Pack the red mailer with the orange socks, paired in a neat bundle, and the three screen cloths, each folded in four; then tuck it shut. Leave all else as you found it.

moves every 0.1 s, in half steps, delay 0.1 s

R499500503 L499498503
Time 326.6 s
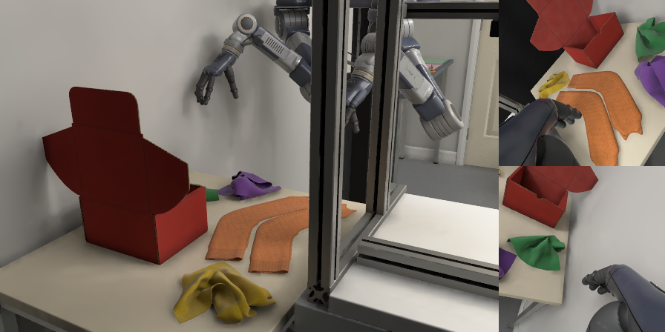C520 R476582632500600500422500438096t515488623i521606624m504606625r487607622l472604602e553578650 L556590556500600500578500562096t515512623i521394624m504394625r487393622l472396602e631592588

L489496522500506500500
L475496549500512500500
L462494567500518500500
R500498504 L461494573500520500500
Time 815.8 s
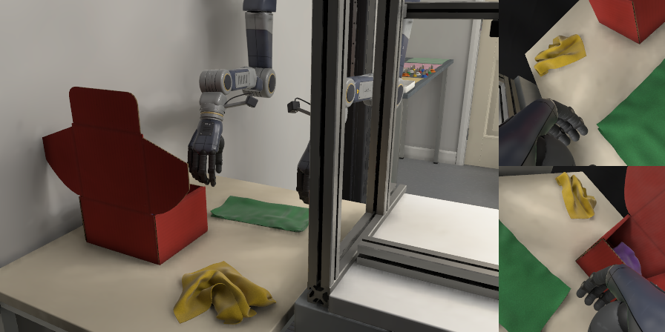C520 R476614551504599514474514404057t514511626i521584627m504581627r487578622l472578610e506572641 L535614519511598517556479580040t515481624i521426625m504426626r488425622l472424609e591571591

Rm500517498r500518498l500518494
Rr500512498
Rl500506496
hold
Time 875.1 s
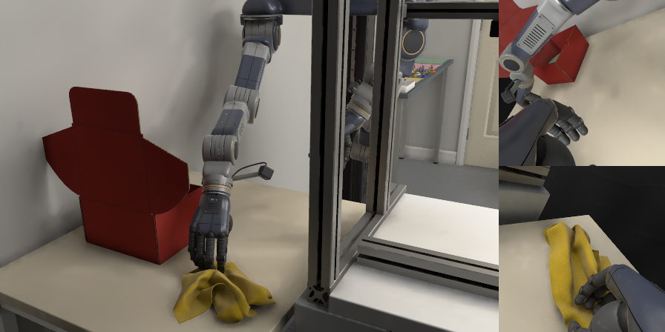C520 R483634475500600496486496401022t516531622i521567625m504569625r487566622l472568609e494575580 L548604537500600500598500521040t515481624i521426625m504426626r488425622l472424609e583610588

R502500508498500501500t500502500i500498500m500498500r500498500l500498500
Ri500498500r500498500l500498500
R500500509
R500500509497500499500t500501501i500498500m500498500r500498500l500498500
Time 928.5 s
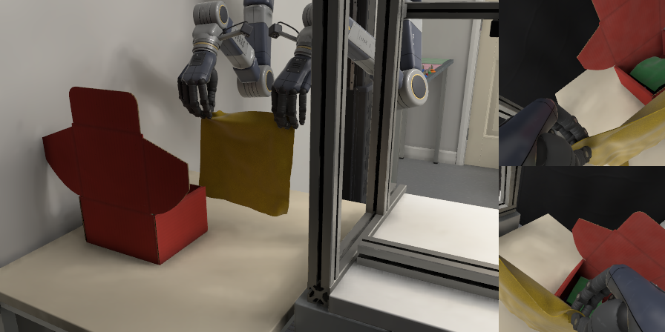C520 R475569536513599499461505408000t516542623i521556625m505556625r487552622l472553609e504566614 L518569511496599509556494583000t515457623i521445626m504445624r487450622l472449609e593563554

R495500503493506472500 L500500500503500496500
R496500505493506472500 L501498502503500498500
R496500505493506472500 L503498501505500497500
R496500505494506473500 L503498501505500497500
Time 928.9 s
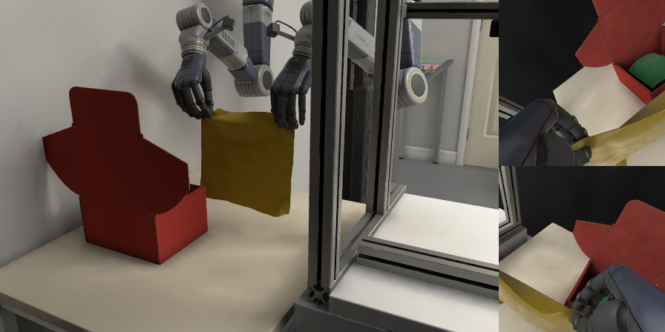C520 R475569536534594494459509409000t516542623i521556625m505556625r487552622l472553609e503566614 L518569511498599513556490582000t515457623i521445626m504445624r487450622l472449609e592562552

R496502505494504473500 L501500502503500498500
R496502505492504474500 L500498500503500498500
R497500504496504484500
hold
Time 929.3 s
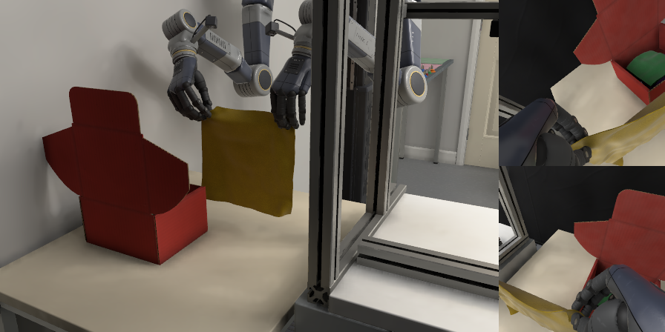C520 R474569536552585488458513410000t516542623i521556625m505556625r487552622l472553609e502566614 L518569511500599516556486582000t515457623i521445626m504445624r487450622l472449609e591560551

L502500503
hold
hold
hold
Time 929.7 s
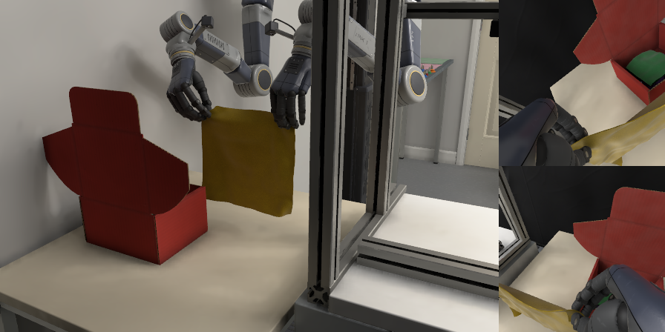C520 R474569536554583487458514410000t516542623i521556625m505556625r487552622l472553609e502566614 L518569511501599516556486582000t515457623i521445626m504445624r488450622l472449609e591560551

hold
hold
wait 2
R512500521494500501500 L515500522495500503500
R524500542489500504500 L525500541490500506500
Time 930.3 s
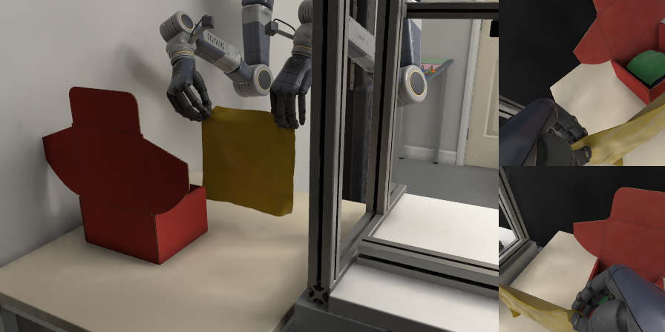C520 R475569537554583487458513410000t516542623i521556625m505556625r487552622l472553609e502566614 L519569511500599516556487582000t515457623i521445626m504445624r487450622l472449609e591560551

R529500552486500508500 L530498550486500508500
R528498551486500508500 L530498550487500510500
R527500549487500505500 L529500548489500509500
R527502547487500505500 L528502546488500507500
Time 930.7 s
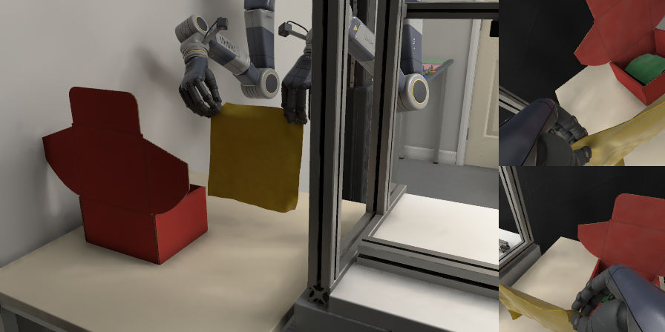C520 R480569547549584478457502410000t516542623i521556625m505556625r487552622l472553609e507570627 L525569522494600506556498583000t515457623i521445626m504445624r487450622l472449609e597567563

R524502546487498505500 L528502546488500507500
R527500547487498505500 L527502547489500509500
R526502545487500505500 L526502545491500508500
R525504544489500504500 L525504544491500505500
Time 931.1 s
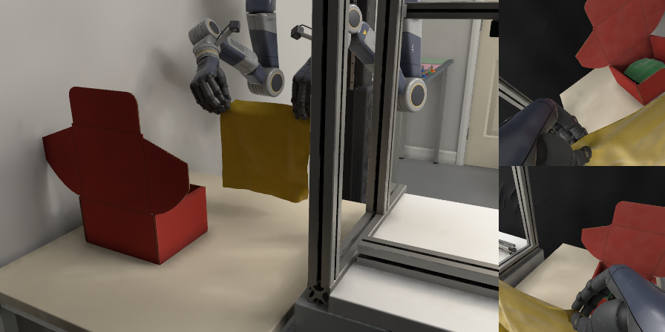C520 R486570556546584470458491410000t516542623i521556625m505556625r487552622l472553609e512572645 L530570531488599498556509583000t515457623i521445626m504445624r487450622l472449609e602572581

R524504539491500505500 L524506539491500505500
R523504537491500505500 L523506537491500505500
R522506538490500503500 L524506539491500505500e516474617
R523506540490500503500 L523506540491500505500e518462618
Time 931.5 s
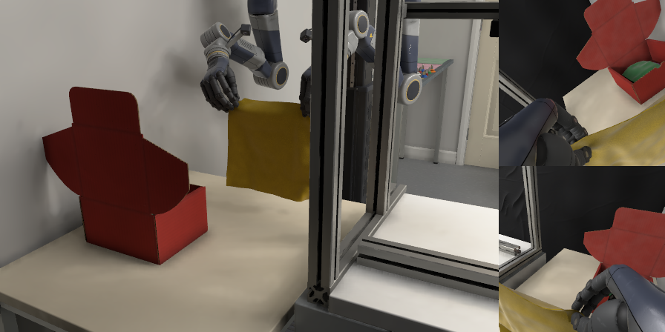C520 R490571565543583464458482411000t516542623i521556625m505556625r487552622l472553609e516569662 L535571539484598491555517582000t515457623i521445626m504445624r487450622l472449609e605571603

R524506542491500505500e518464581 L523506540492500507500e527454609
R522506538491500505500 L523506537492500507500
R516508525 L519508526495500503500
R510514513 L510514513
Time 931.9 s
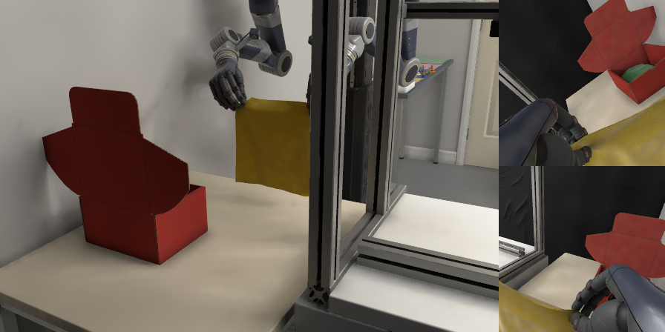C520 R495572573540582458459475412000t516542623i521556625m505556625r487552622l472553609e521561679 L539572547480597485554524581000t515457623i521445626m504445624r488450622l472449609e611561627

R505516504 L505516504
R502516503 L504516503500500500500
R500518500 L500518500
R497518495502500499500 L497518495502500499500
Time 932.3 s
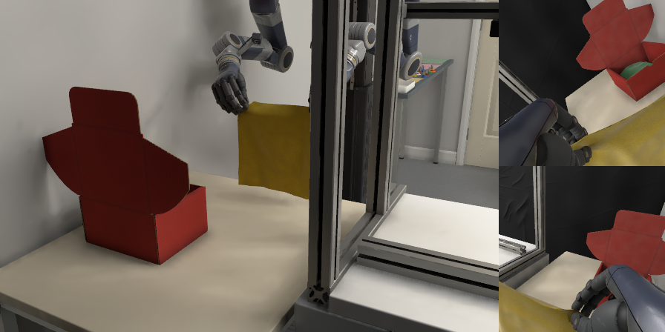C520 R496576574540582458459476412000t516542623i521556625m505556625r487552622l472553609e522558684 L540575548480597485554524580000t515457623i521445626m504445624r488450622l472449609e613557632

R495518491 L495518491
R494518490502500499500 L494518490502500499500
R491518484503500498500 L493520483503500498500
R488520479503500498500 L491520480503500498500
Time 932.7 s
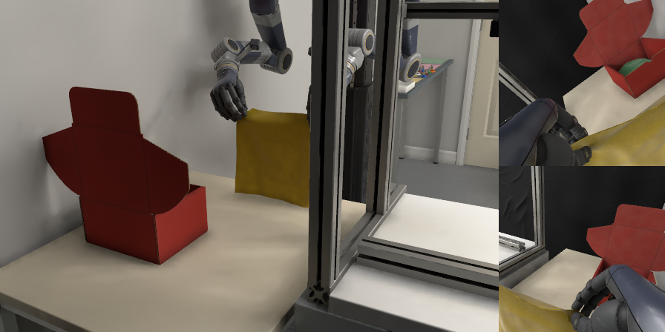C520 R494580572541582460459477412000t516542623i521556625m505556625r487552622l472553609e521560682 L539580546481597486555522581000t515457623i521445626m504445624r488450622l472449609e613559631

R487520477503500498500 L488520479503500498500
R488520479504500500500 L487520477503500498500
R487522477504500500500 L486522476503500498500
R486526476505500497500 L486526476503500498500
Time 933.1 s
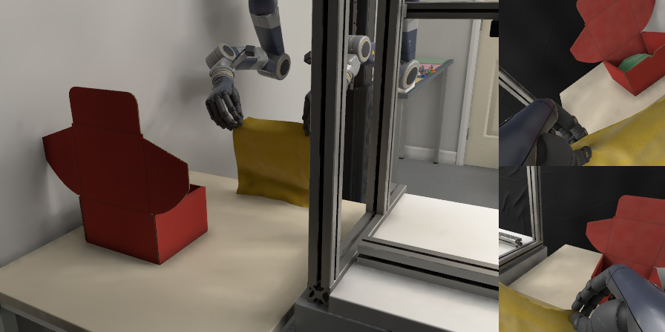C520 R492585567542582462459480411000t516542623i521556625m505556625r487552622l472553609e519564676 L536584541482598489555519581000t515457623i521445626m504445624r488450622l472449609e610563624

R485528474 L485528474503500498500
R485528474503500498500 L485528474503500498500
R485528474504500500500 L485528474503500496500
R485528474504500500500 L485528474503500498500
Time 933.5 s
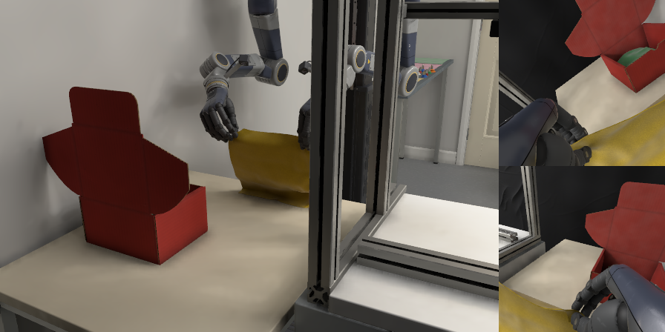C520 R488591561544583465458484410000t516542623i521556625m505556625r487552622l472553609e517567668 L533591535484598492555515582000t515457623i521445626m504445624r488450622l472449609e607567616

R484528475504500500500 L487528473503500498500
R484528475503500498500 L487528473503500498500
R486528476503502498500 L485528474503500498500
R486528476504502500500 L485528474503500498500
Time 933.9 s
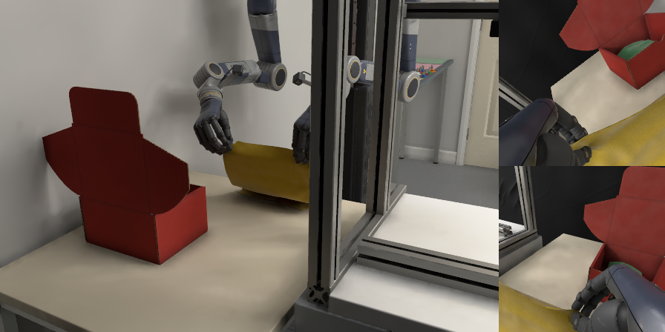C520 R485598555545583468458488410000t516542623i521556625m505556625r487552622l472553609e515570659 L529597529486599495556512582000t515457623i521445626m504445624r488450622l472449609e605570607

R485528474504500500500 L485528474503500498500
R484528472503500498500 L485528474
R484530472 L485528474502500499500
R484530475502500499500 L485528474503500498500
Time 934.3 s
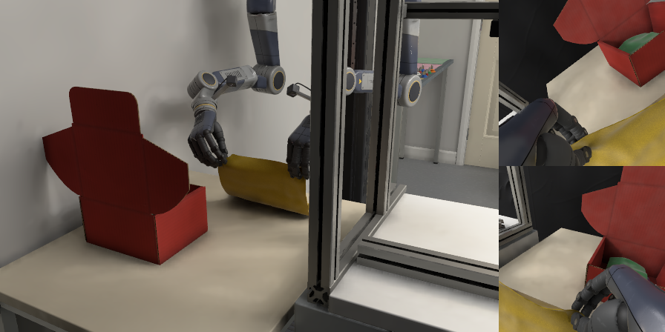C520 R481604549546583470458491410000t516542623i521556625m505556625r487552622l472553609e513571651 L526604523488599498556509582000t515457623i521445626m504445624r488450622l472449609e604571598

R484528475504500500500 L484528472
R483528473 L484528472502500499500
R484528472502502499500 L485530474503500496500
R485528474503500498500 L485530474
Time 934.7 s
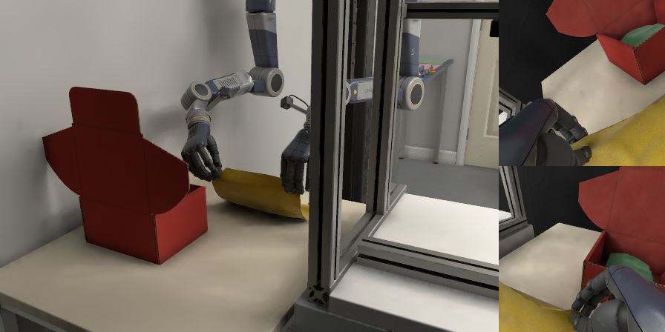C520 R478611543547584472458493409000t516542623i521556625m505556625r487552622l472553609e511572643 L522611517490599500556506582000t515457623i521445626m504445624r488450622l472449609e603572589

R485528474 L484528472502500499500
R485526477503500501500 L486526476
R489516485 L494514485502498499500
L498504497
